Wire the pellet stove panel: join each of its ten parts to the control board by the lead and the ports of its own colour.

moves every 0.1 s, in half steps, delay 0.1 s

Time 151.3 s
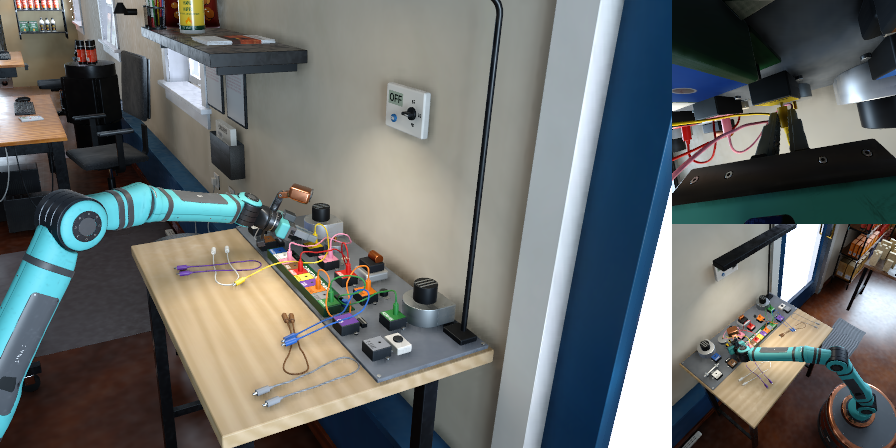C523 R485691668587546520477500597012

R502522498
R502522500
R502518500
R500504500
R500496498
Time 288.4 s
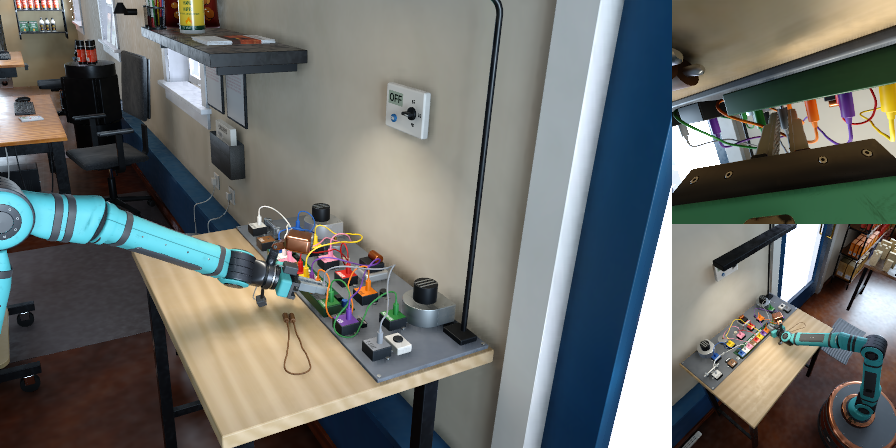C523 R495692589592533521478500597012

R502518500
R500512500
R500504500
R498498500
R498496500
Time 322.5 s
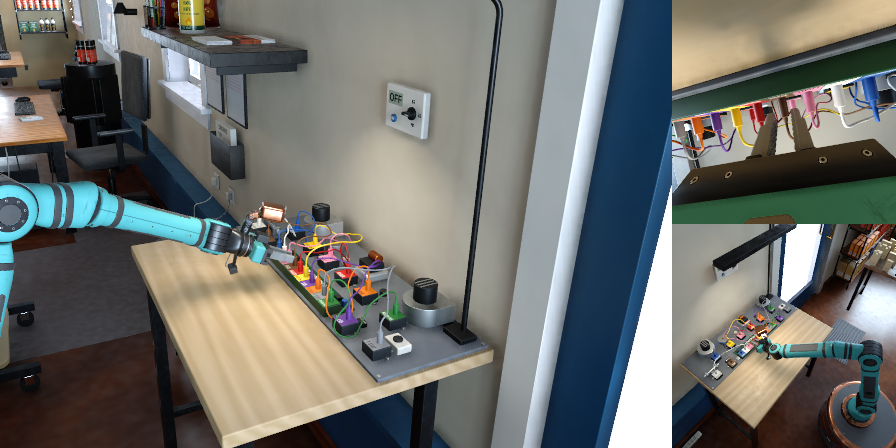C523 R470689630584541536461500592020

R464442476490500523500
R468446474487500526530
R466448472486500532500
R461444469486500534540
R452436461483500542534
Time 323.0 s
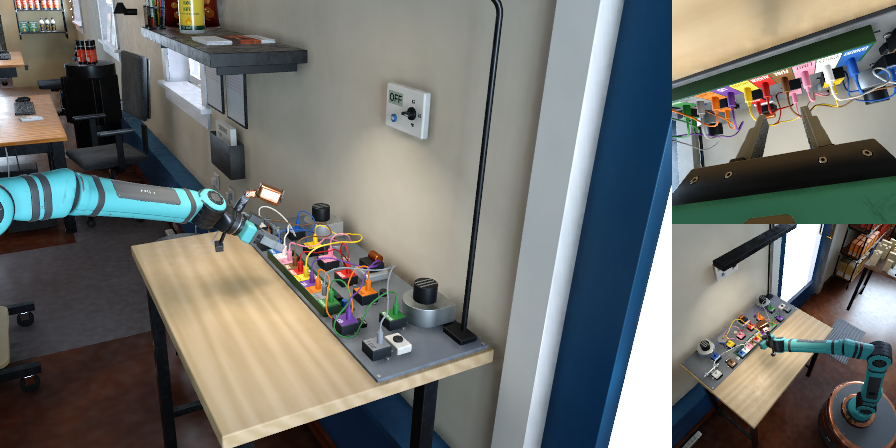C523 R462676624575558531462500592057

R443432456480500547540
R437426451477498553530
R434428448479498553500
R437436451482498546500
R445446454486500534500
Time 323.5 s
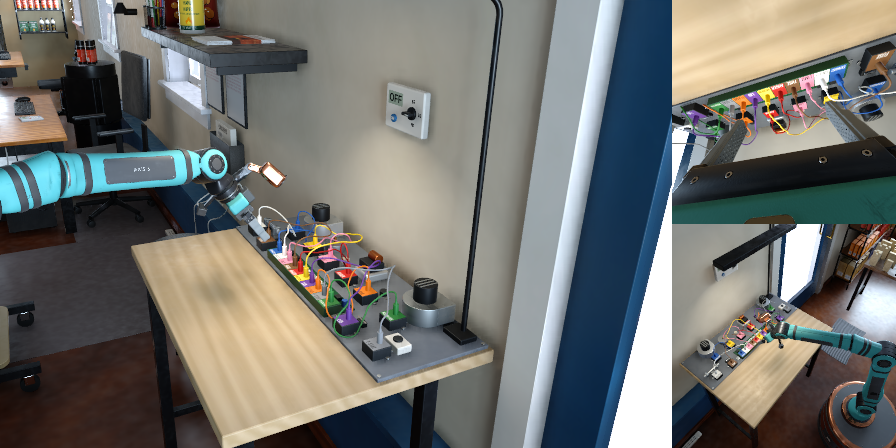C523 R450662614549584521461500592110

R459464465
R472478475
R484490487
hold
hold
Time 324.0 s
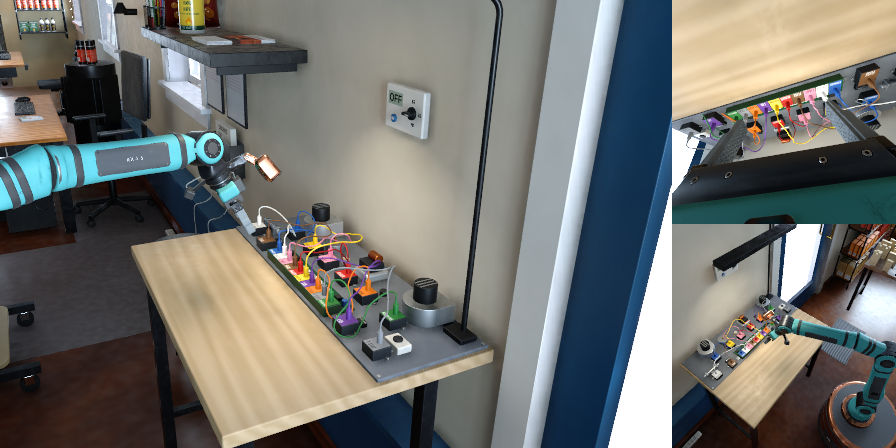C523 R442656609539590517461499592110

hold
hold
R498498498
hold
hold
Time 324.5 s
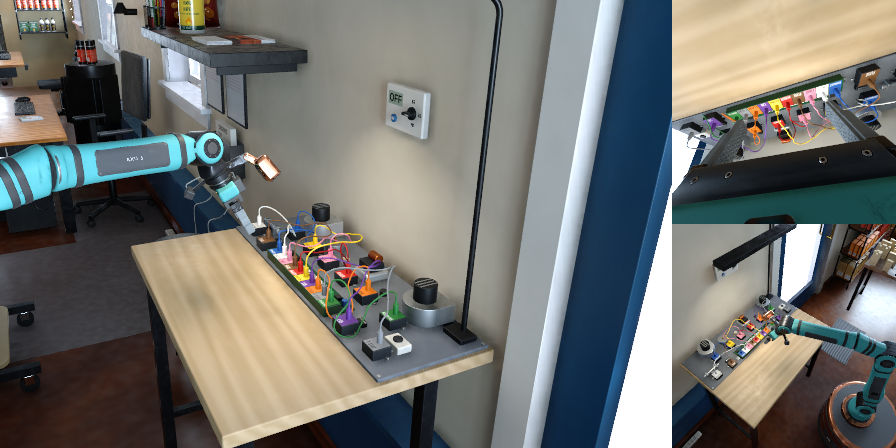C523 R442656609539590517461500592110

hold
hold
hold
hold
hold
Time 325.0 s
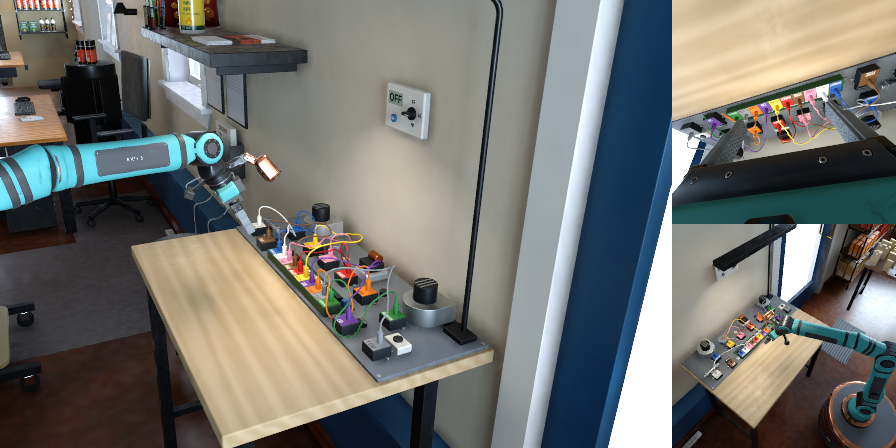C523 R442656609539590517461500592110

done
